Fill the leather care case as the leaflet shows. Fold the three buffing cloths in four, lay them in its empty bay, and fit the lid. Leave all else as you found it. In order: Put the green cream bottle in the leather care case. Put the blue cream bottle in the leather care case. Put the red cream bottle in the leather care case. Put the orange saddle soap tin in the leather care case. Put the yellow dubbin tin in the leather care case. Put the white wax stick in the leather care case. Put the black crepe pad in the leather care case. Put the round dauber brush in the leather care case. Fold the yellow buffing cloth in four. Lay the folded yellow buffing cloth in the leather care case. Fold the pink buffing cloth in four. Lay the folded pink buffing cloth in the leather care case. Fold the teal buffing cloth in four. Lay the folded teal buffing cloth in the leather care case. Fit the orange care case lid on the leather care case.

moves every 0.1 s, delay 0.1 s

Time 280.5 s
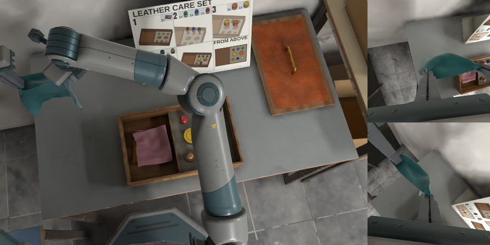C573 R424736356479596517562500578002e516703329 L386736349514599502598486516003e344702277

hold
hold
hold
R501499499
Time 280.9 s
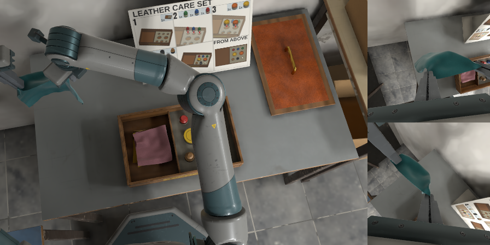C573 R425736356479596517562500579002e516703329 L386736349514599502598486517003e344702277

hold
hold
hold
hold
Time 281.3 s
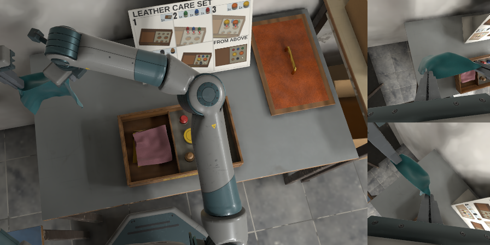C573 R424736356479596517562500579002e516703329 L386736349514599502598486516003e344702277

hold
hold
hold
hold
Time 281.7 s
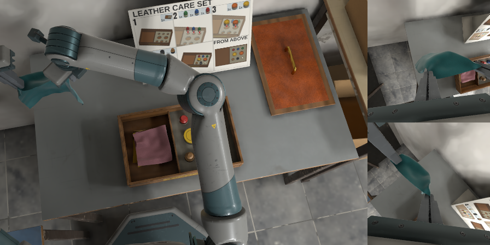C573 R424736356479596517562500579002e516703329 L386736349514599502598486516003e344702277

hold
hold
hold
hold
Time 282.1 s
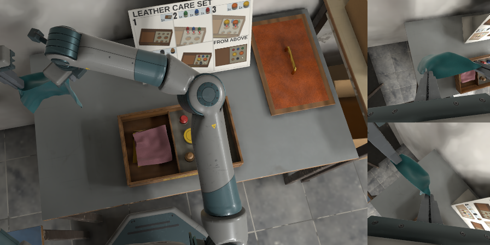C573 R424736356479596517562500579002e516703329 L386736349514599502598486517003e344702277

hold
hold
hold
hold
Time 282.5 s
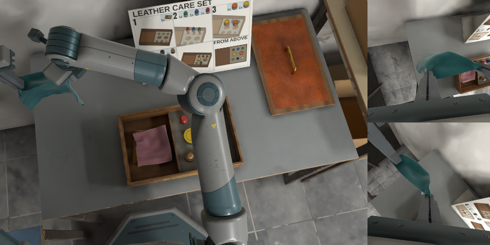C573 R424736356479596517562500579002e516703329 L386736349514599502598486517003e344702277

hold
hold
hold
hold
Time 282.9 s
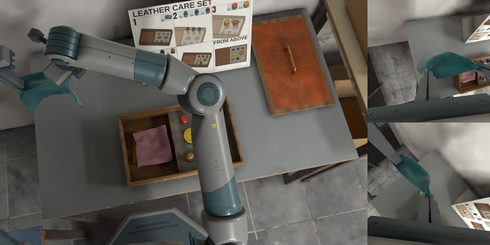C573 R424736356479596517562500579002e516703329 L386736349514599502598486517003e344702277

hold
hold
hold
hold
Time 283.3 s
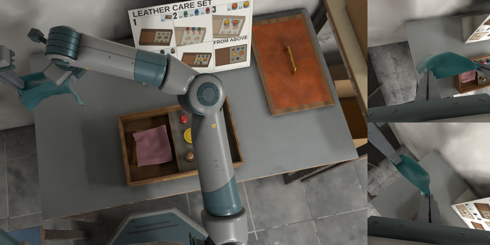C573 R424736356479596517562500579002e516703329 L386736349514599502598486517003e344702277

hold
hold
hold
R501505500500498500500 L501504500499500500500
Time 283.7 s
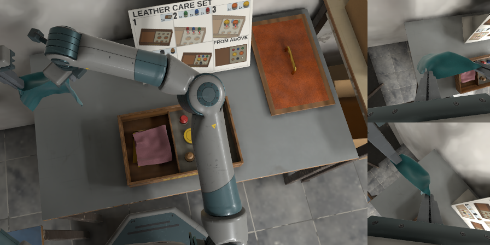C573 R424736356479596517562500579002e516703329 L386736349514599502598486517003e344702277

R501513500500496500500 L501511501498500500500
R502524502499493499500 L501521502496500499500
R502532503498491498500 L501528503495500499500
R502536503498489497500 L501533503494500499500
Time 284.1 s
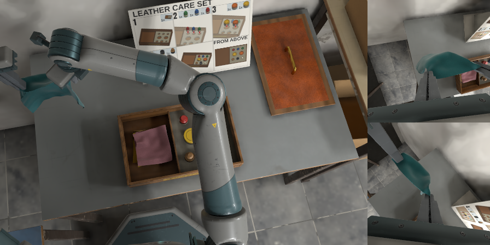C573 R425743357479597514556500583002e517708331 L386742350514599498598486517003e344705279

R501538502498489497500 L501534502494499499500
R502537499499489497500 L501533499494499499500e499516509
R502536496499489498500 L502532496495500499500e498515507
R503533491499491499500 L502531491495500499500e495515503
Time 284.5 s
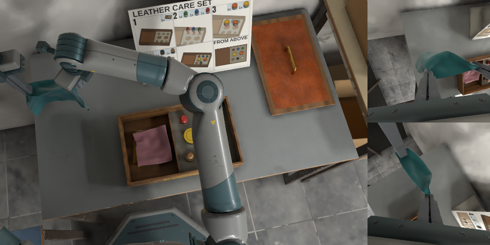C573 R425756357481598510545500589002e517716334 L386754350516598491597486518003e343711281

R504532486499493500500 L503530486
R505529481 L504527480497500500500
R505527476500497500500 L505526476498500500500
R505525472500498500500 L505524472498500500500
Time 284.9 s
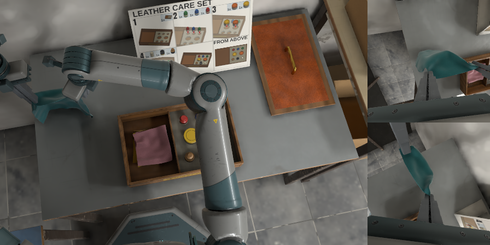C573 R426766352480598508540500592002e521722337 L387764345516598488597487519003e339715279

R506525470500498501500 L505525470498500499500
R506524469 L506525470
R506524469500499501500 L506524470499500500500
R506523469500500501500 L506524470500500501500e487508486
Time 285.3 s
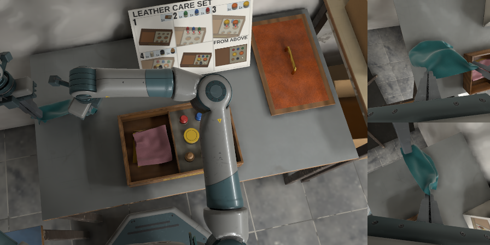C573 R427775342479597509538500592002e524727338 L389773335516598487597486519003e333720274

R506524468500501502500 L505524469
R506524468 L505524469501500501500
R506523469500501502500 L506524470501500501500
R506521471500501501500 L505522472501500502500
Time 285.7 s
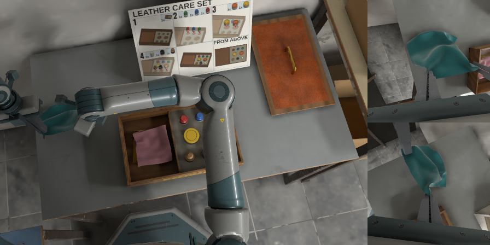C573 R429783332478597509540500592002e527731339 L391781325515598488598488518003e328723268

R505519474500501501500 L505520475
R504515478500501501500 L504516479
R504512483 L504512484500500501500
L502507490
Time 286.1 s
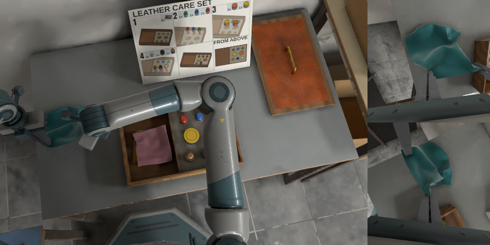C573 R431789324477597510541500591002e527734340 L392787318513598488598489518003e325726264

R502503495
hold
hold
hold
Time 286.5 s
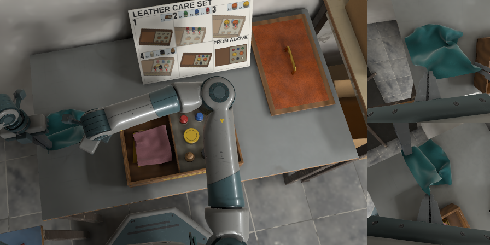C573 R431790323477597510541500591002e527735340 L392788317513598488598490518003e325726264

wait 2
R502502495 L502501496
R504505490501501501500 L504505491501500501500
R506509483501502501500 L505510484
R507512478501503502500 L507513479502500502500
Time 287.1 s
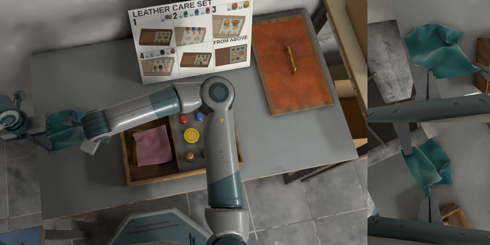C573 R431791321477597511541500591002e528735340 L392790316512599489598490518003e324727263

R508514474501504502500 L507515477
R508515474501504502500e500506501 L507516476501500502500
R509516474500504502500e498506500 L508517476501501502500
R509516475500504501500 L508518476501501503500
